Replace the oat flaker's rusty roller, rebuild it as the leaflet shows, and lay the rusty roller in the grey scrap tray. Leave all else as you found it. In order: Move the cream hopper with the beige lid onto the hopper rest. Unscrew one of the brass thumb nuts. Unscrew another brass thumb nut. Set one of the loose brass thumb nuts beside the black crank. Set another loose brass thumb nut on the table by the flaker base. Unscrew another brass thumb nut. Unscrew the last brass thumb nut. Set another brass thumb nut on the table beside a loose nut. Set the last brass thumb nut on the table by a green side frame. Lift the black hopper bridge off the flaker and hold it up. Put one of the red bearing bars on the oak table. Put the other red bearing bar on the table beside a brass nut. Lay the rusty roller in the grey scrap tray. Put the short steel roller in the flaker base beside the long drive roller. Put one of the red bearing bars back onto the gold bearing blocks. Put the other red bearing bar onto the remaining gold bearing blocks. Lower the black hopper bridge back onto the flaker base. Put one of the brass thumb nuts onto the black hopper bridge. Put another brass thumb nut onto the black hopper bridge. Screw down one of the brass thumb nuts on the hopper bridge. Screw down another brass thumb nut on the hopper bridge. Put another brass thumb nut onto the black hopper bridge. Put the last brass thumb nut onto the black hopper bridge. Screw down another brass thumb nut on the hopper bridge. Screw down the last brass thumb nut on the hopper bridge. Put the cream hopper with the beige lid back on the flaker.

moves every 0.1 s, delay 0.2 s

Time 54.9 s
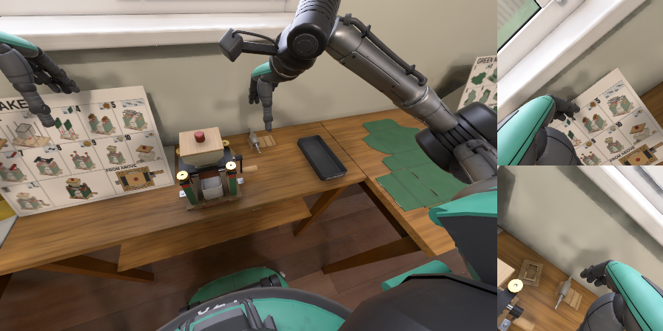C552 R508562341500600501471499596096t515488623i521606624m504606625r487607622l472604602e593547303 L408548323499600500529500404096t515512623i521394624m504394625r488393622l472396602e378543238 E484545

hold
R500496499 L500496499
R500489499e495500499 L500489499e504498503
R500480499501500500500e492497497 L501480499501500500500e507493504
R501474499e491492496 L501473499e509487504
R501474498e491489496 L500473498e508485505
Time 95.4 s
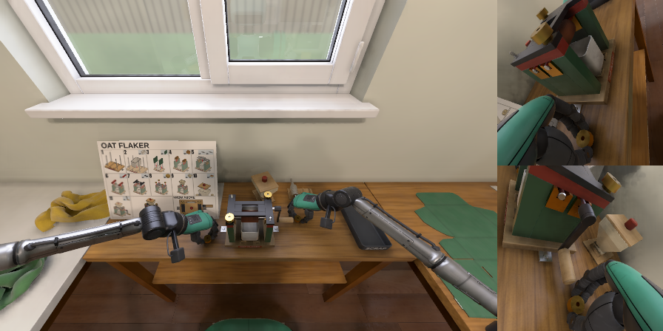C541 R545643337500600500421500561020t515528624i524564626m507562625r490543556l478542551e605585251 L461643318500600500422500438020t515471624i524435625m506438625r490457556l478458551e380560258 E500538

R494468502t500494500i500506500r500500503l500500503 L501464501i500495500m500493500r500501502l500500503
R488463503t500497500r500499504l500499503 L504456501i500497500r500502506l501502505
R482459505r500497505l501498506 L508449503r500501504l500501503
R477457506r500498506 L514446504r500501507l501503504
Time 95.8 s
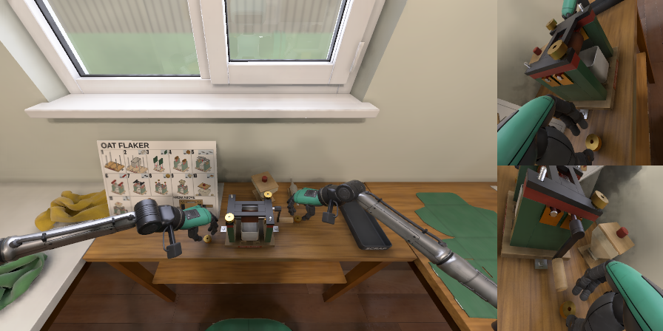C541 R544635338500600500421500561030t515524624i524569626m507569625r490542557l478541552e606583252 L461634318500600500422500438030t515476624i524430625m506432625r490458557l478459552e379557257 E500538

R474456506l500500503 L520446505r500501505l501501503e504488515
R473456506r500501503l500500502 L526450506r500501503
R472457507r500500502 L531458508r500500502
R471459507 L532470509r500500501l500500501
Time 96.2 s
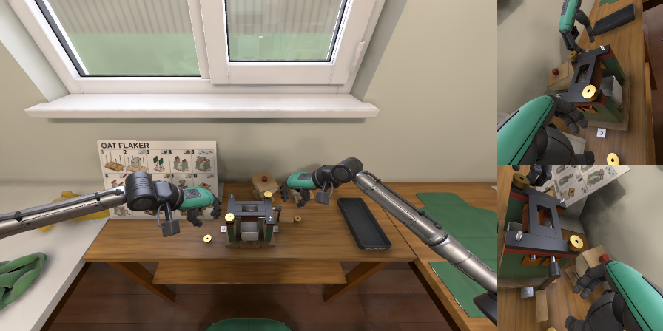C541 R535617340500600500421500561033t515523624i523571626m507570625r490540564l478539558e604582259 L467612320500600500422500437033t515477624i524429625m506430625r490459564l479462558e378551259 E500538

R470469507 L521489506l500500501
R472482507 L508504502
R482497504 L501507499
R493507500
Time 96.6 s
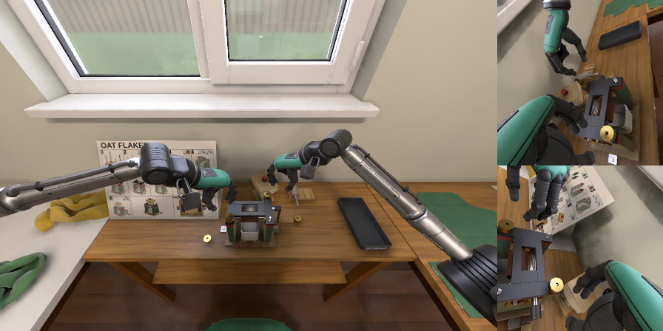C541 R522600342500600500421500561033t515523624i523571626m507570625r490540566l478539559e596580271 L479599323500600500422500438033t515477624i524429625m506430625r490460566l479461559e384551270 E500538

R500508499
hold
L500500500
hold
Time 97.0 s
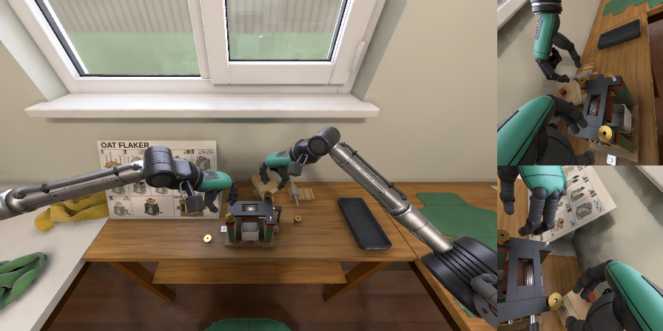C541 R518601343500600500421500561033t515523624i523571626m507570625r490540566l478539559e593581273 L479601322500600500422500438033t515477624i524429625m506430625r490460566l479461559e385552270 E500538

hold
hold
R500505499t500501500i500499500 L500505500t500499500i500501500
R499511500t500506499i500496499m500498499r500500499 L500511500t501494499i499504499m500503499r500500499
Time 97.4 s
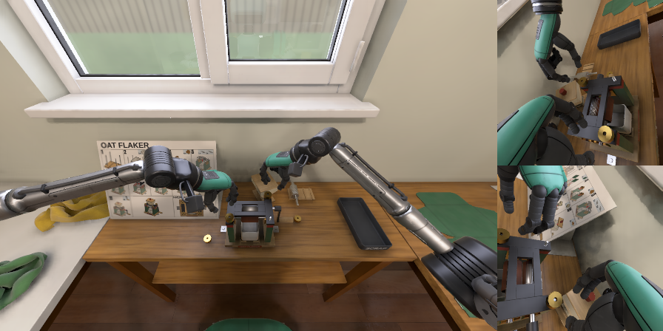C541 R518601343500600500421500561033t515523624i523571626m507570625r490540566l478539559e593581273 L479601322500600500422500438033t515477624i524429625m506430625r490460566l479461559e384552270 E500538

R499514500t500501500i500497500m500498500r500500501 L501514500t500498500i500503500m501502500r499500500
R499514500t500504500i500498500r500501500 L500513500t501496500i500502500r500500499
R501511500t501510498i500495499m500495499r500500498l501500498 L500510500t501490498i500505499m500505499r500500498l500499498
R501507500t500501500i500499500m499500500r500499500l501500500 L501507499t500499500i500501500m500501500r501500500l500500501
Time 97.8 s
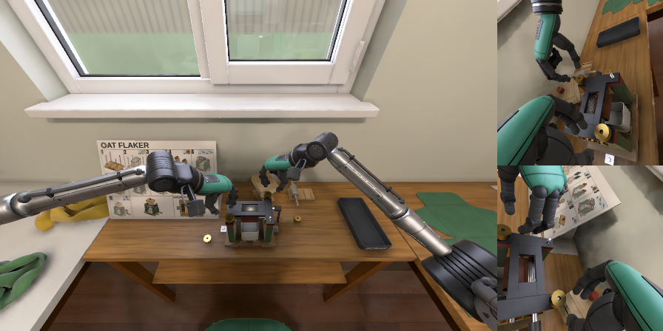C541 R518605343500600500421500561027t515526624i523568625m507569624r490540566l478539559e593582272 L479605323500600500422500438027t515474624i523432625m506431625r490460566l479461559e385553270 E500538

R504502498t500497501m500500501r500500501 L507503496t499503500i500499500r500500501l500500501
R505500495l500500502 L513500493t499506501m500498501
R500499483i500501500l500500501 L519499491
R494500471i500501500 L522499491
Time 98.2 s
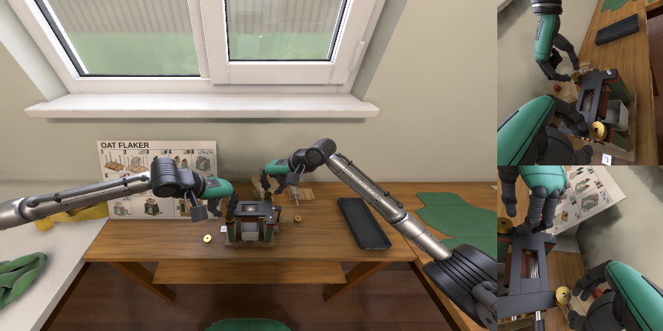C541 R519608343500600500421500561025t515527624i523567625m506568625r490540566l479539559e594583270 L481608322500600500422500438024t515472624i524433625m506433625r490460566l478461560e386555271 E500538

R490500465 L521499491
R487501467i501491499 L518500487t507493500e509502509
R481502491i500489499m501492498 L502499475t510487500
R480501520i500497500m500486497 L485498468t511483499
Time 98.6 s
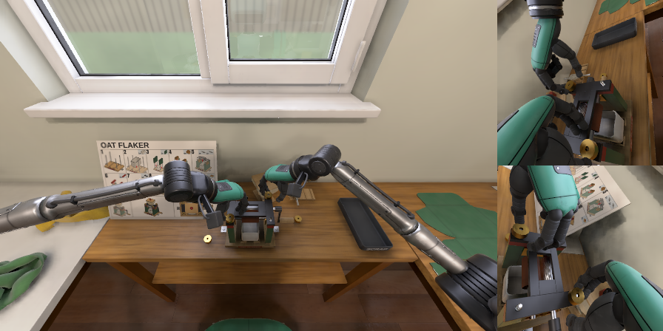C541 R517608334500600502422499562035t515526625i524576626m505575627r490540566l479539560e597584265 L488608319499600500422499437037t507485624i524432625m506432625r490460566l478461560e390557273 E500538

R489500530m500492497 L474499488t504492499
R500500526i500501500m500499500 L473500514t499500500
R506500523i500501500m500502501 L472501526
R508500521t493507499m500503501 L471501531t498503500
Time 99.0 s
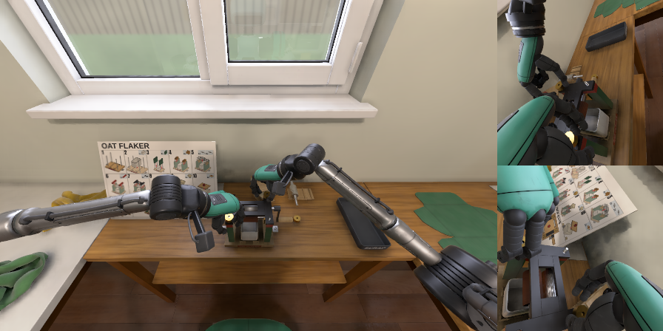C541 R509609339500600500421500561028t518523625i524567626m506566625r490540566l479539560e589585272 L483608311500600500422500438024t518471624i524432625m507431626r490460566l478461560e384555269 E500538

R519501508t493511498 L494503528t499502500m495518496
R528500490t497508498 L518503522i496514499m498515496
R516499477t500502500 L529500505i497512498m500503499
R497499470t501499500 L525498491i499502500m501498501
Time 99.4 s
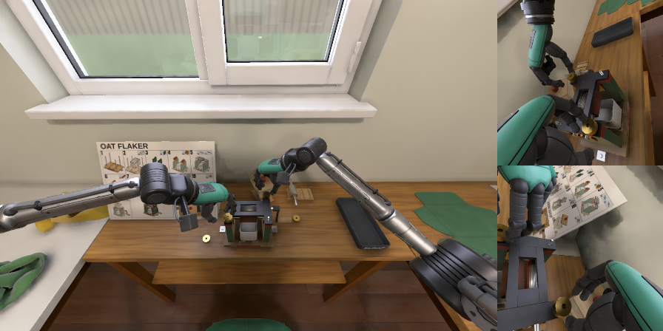C541 R517609343500600500421500561026t514526624i524567626m506568625r490541566l479539560e594583269 L479608320500600500421500438028t515474624i524429626m506433625r490460566l478461560e386555270 E500538

R487499467 L520498487i500499500
R484501468i501489498 L517499485t507494500
R480502491i499487498m501491498 L501499474t512488500
R479501520i500497499m501486497 L485498467t513483499e479491477
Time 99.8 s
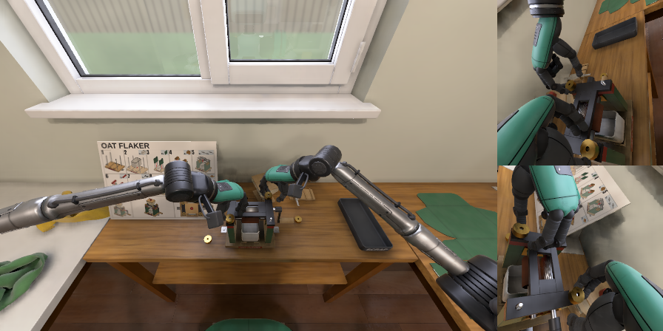C541 R517608335500600502422499562035t515527624i524577627m505576627r490540566l479539560e597584265 L487608319499600500422499437035t505484624i523434625m506433625r490460566l478461560e390557274 E500538

R489499531i500501500m500491497 L475499487t505491499
R501500526m500499500 L474500513t499499500
R506500523m500502501 L472501526t497503500
R507500521t493507499 L471502531m496506498
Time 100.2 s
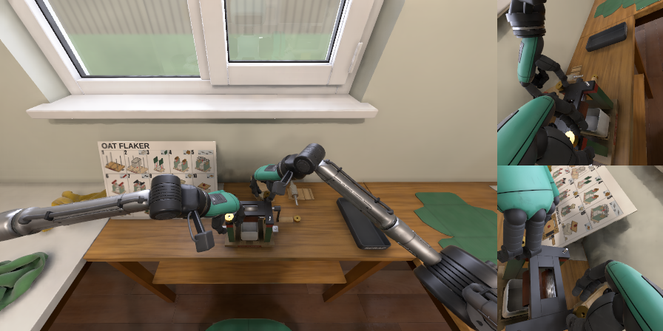C541 R509608339500600500421500561028t518523625i524566625m507566624r490541566l479539560e589585272 L483608311500600500422500438024t518471624i524433625m507431626r490460566l478461560e384555269 E500538

R518501508t493510499 L494504528t499502500m495518496
R528500490t497507499 L518504522i495513499m498515496
R516499476t500501500 L529500505i497511498m500502499
R497499470t502499500 L525497491i499502500m501498501
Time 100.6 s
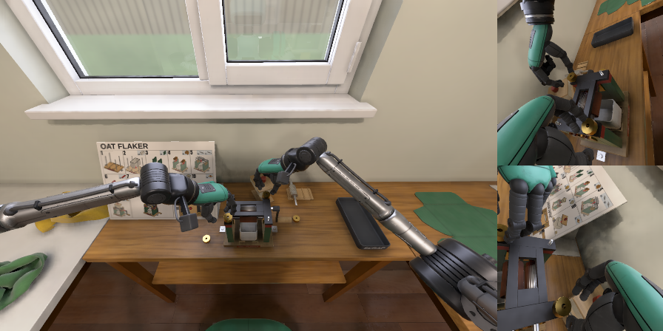C541 R515609344500600500421500561027t514525624i524568625m506567625r490541566l479539560e590584272 L477608319500600500421500438031t515474624i526425626m506431625r490460566l478461560e382553267 E500538

R487500467 L520498487i500499500
R484501469i500489499 L517498485t507494500
R479502491i499487498m501492498 L501498474t512488500
R479501520i500496500m501486497 L485498467t513483499
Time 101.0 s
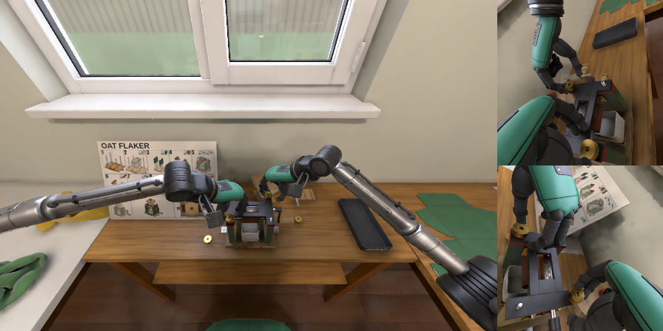C541 R517608335500600502422499562035t515526624i524578626m505575627r490541566l479539560e597584265 L487608319499600500422499437036t505484624i523433625m506433625r490460566l478461560e390557274 E500538

R489499530i500501500m500492498 L475500487t505491499
R501500525m500499500 L474501513t499499500
R506500523m500502500 L472501525t497503500e490487490
R508501522t493507499 L471502530
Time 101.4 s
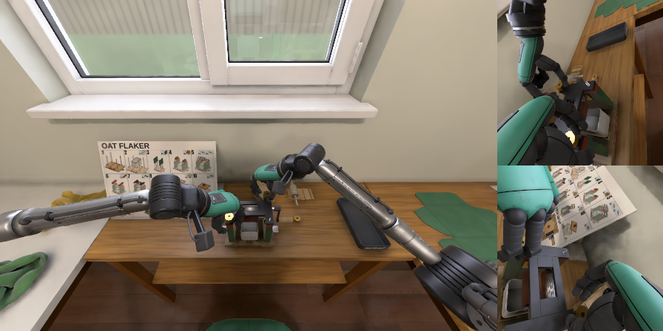C541 R509608339500600500421500561028t518523625i524566625m507566625r490541566l479539560e589585272 L483608311500600500422501438025t518471624i524432625m507431626r490460566l478461560e384556269 E500538

R518501508t493511499 L494504528t499502500m495518496
R528500489 L518504523i496514498m498516495
R516499476t500501500 L529500505i497512498m500503499
R497499470t501498500 L525497491i499502500m501498501
